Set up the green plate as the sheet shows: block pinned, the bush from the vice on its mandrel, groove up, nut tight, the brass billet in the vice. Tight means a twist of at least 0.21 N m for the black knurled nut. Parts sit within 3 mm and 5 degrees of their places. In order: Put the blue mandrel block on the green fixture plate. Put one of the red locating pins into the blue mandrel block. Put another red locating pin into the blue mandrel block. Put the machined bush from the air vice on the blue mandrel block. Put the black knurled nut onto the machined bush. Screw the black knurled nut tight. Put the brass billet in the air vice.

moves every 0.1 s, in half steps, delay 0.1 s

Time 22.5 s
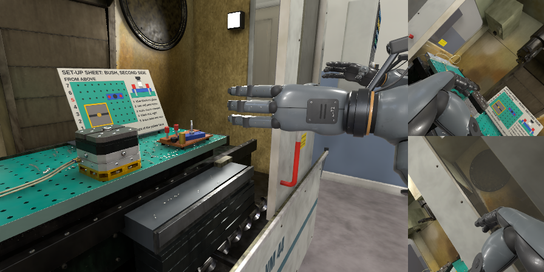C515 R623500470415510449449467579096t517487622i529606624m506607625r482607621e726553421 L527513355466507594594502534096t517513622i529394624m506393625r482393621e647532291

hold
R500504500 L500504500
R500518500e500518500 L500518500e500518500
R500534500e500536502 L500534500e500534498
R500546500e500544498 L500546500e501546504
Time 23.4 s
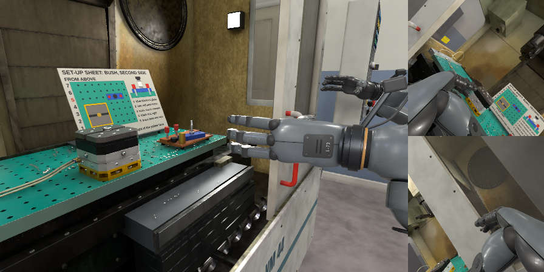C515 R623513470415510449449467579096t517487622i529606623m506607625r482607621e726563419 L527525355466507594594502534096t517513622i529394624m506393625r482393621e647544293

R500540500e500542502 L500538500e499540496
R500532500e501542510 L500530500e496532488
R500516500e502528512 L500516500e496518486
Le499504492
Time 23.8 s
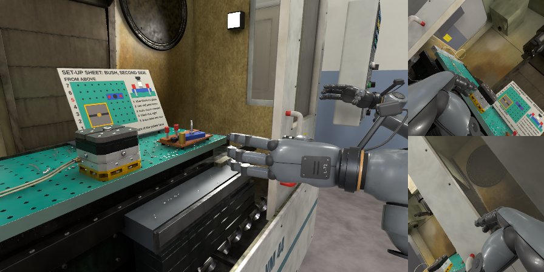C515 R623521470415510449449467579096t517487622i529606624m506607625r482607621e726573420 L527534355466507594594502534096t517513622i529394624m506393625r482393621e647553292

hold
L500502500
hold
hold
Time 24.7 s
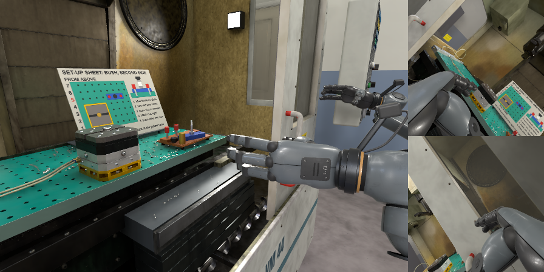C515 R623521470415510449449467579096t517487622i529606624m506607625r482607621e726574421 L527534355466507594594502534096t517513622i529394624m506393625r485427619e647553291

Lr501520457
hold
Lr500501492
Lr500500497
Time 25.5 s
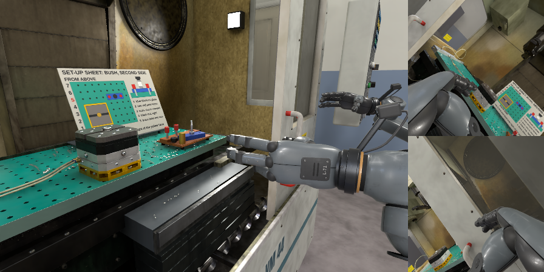C515 R622532467419514444442477578096t517487622i529606623m506607625r482607621e728573419 L527534355466507594594502534096t517513622i529394624m506393625r487460567e647553291

R532748383449456436500
R570744347443452435500e571442460
R594702336443456441500e562444463
R591638356455466454500e547452475
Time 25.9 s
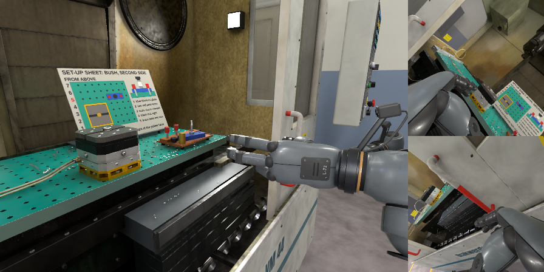C515 R633583439449516416423536553096t517487622i529606623m506607625r482607621e742563411 L527534355466507594594502534096t517513622i529394624m506393625r487460567e647553291

R560572411474478473500
R526526466490490489500
R505506495
hold
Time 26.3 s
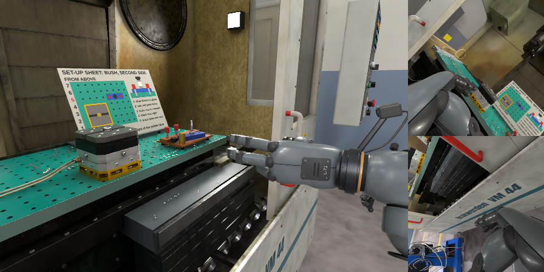C515 R644596422462508408425556535096t517487622i529606623m506607625r482607621e749556407 L527534355466507594594502534096t517513622i529394624m506393625r487460567e646553291

hold
B500500502
B500500511
B500500528
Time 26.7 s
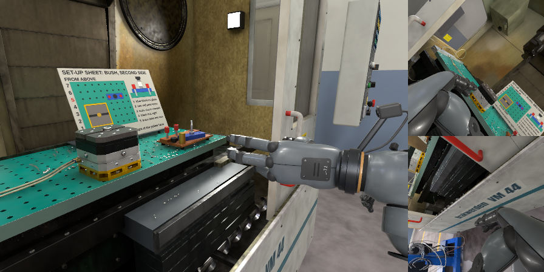C515 R644596422463508408425556535096t517487622i529606623m506607625r482607621e749556407 L527534355466507594594502534096t517513622i529394624m506393625r487460567e647553291

L500500498 B500500546
L501500496 B500500559
B500500564
B500500562
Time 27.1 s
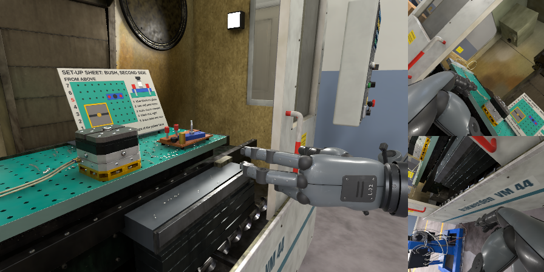C515 R638596419474508404422556526096t517487622i529606623m506607625r482607621e744556417 L530534338455507589589502545096t517513622i529394624m506393625r487460567e656553289

R498500500 L500500500 B500500554
B500500542
R500500500 B500500525
L498500502 B501500506
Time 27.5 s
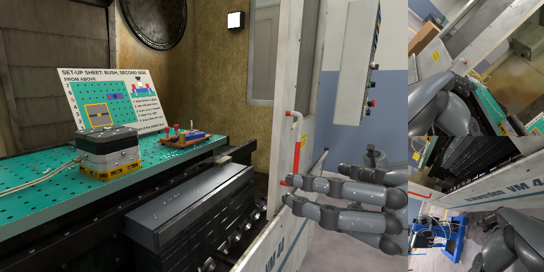C515 R630596413491508401418556512096t517487622i529606623m506607625r482607621e735556428 L538534314440507580580502560096t517513622i529394623m506393625r487460567e670553288

R502500502 L499500504 B506500488
B515500473
L495500507 B523499458
B530498446
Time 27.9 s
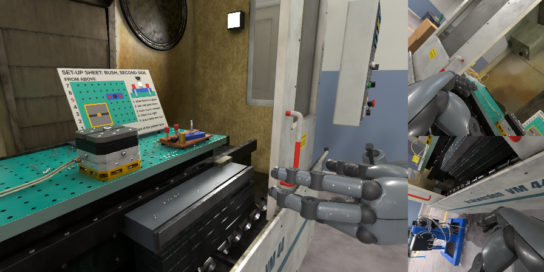C515 R629596416487509401419556516096t517487622i529606623m506607625r482607621e734556429 L532534322443506582582503557096t517513622i529394623m506393625r487460567e666553289

B536498437
R500500502 B540498434
L500500502 B541497429
B542497427
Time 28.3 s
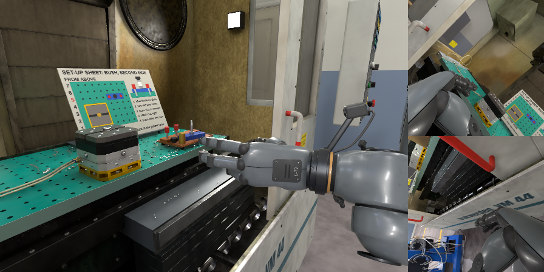C515 R624596432468508406423556531096t517487622i529606623m506607625r482607621e730556424 L511534358460507592592502540096t517513622i529394623m506393625r487460567e638553298

L500500502 B541497431
B537498439
B532498446
L503498495 B525499457
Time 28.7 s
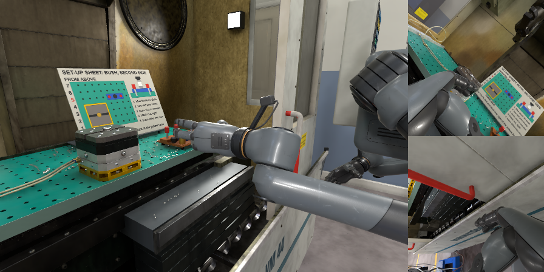C515 R623596449450508414431556546096t517487622i529606623m506607625r482607621e725556419 L497534400480507598598502520096t517513622i529394623m506393625r487460567e609553316

B517499471
L503498494 B509499486
R499498496500500500500 L503498492
hold
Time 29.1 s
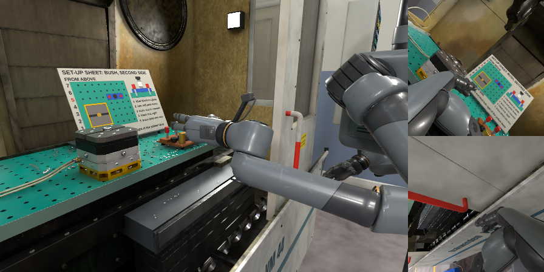C515 R624596455443508418435556551096t517487622i529606623m506607625r482607621e723556417 L494534416487507599599502512096t517513622i529394623m506393625r487460567e597553326

hold
hold
hold
hold
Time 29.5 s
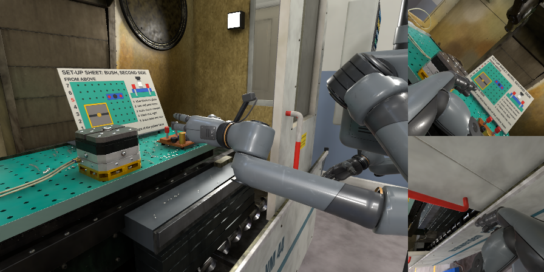C515 R623596455444508418435557551096t517487622i529606623m506607625r482607621e723556417 L495534415487507599599502513096t517513622i529394623m506393625r487460567e598553326

hold
L499498504496500503500t500497501i500503501m500503500 B500500500
L498498512490502503500t500492502i499508501m500509500e480492487
L495498523483502506500t500488502i499511501m500512500e463484479
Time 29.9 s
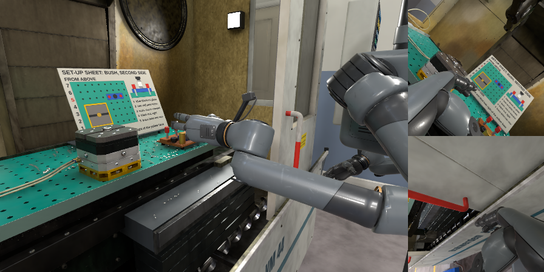C515 R624596455443508418435556551096t517487622i529606623m506607625r482607621e723556417 L494534416487509599599504512096t517511622i529396624m506395625r487460567e597553325

L492496531477502509500t500489501i499512500m500512500e448478475
L491496536471504512500t500489500i499511500m500512500e438480478
L489496540469504512500t500491499i499511500m500512500
L490496542468504515500t500490500i499511500m500512500
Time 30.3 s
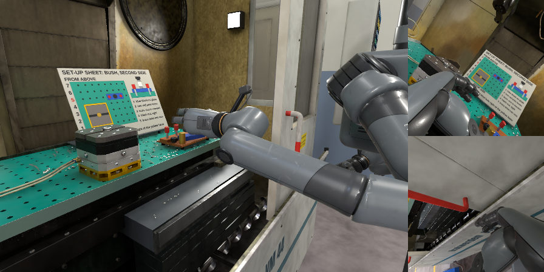C515 R624596455443508418435556551096t517487622i529606623m506607625r482607621e723556417 L493534422489526596599513508068t517496624i527412625m506411625r487460567e586549321

L489496540468504515500t500489500i499511500m500512500
L489496540467504513500t500489500i499512500m500512500
L490494542467504513500t500491500i499512500m500512500
L490494542466504515500t500491500i499506500m500505500
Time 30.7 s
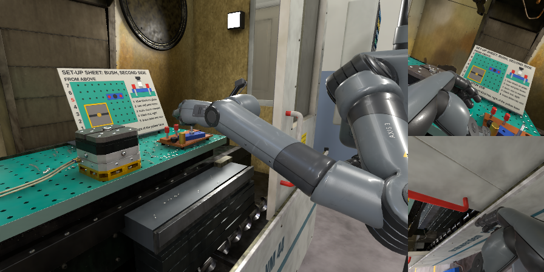C515 R624596455443508418435556551096t517487622i529606623m506607625r482607621e723556417 L490534431488546588597524500040t517483624i526427625m506427625r487460567e571549322

L492496544466504515500t500490500i500505500m500505500
L492496544467502513500t500491498i499507498m500506498r500500499
L492496544467502513500t500499500i500502500m500502500
L492496544468504515500t500498500i500502500m500501500
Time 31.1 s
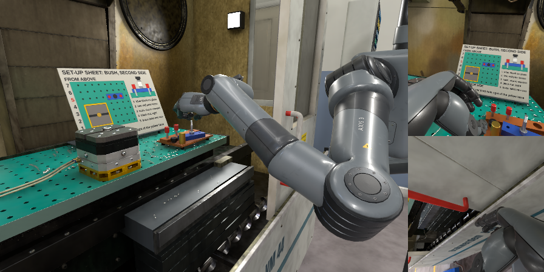C515 R624596455443508418435556551096t517487622i529606623m506607625r482607621e723556417 L488534440484565574594533491020t517472623i525436624m506435624r487460567e554546326

L490496544468504515500t501485496i499506498m500506498r500500498
L492498544467504513500t500499500i500499500m500499500r500500501
L492498545467504513500m500498501r500500501e425446539
L492498545468504515500e429440544
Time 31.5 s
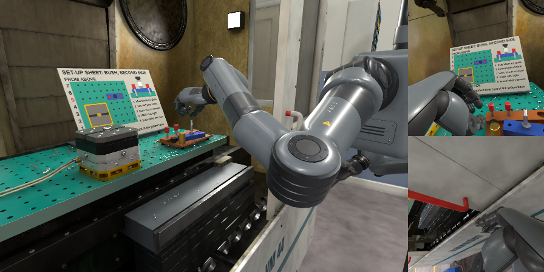C515 R623596455443508418435556551096t517487622i529606623m506607625r482607621e723556417 L486534448480578559590538480010t517465622i525439623m506438623r487460566e536536332

L492498545468504515500e435436543
L494498545468506515500
L494498545469506512500
L494498545469504512500
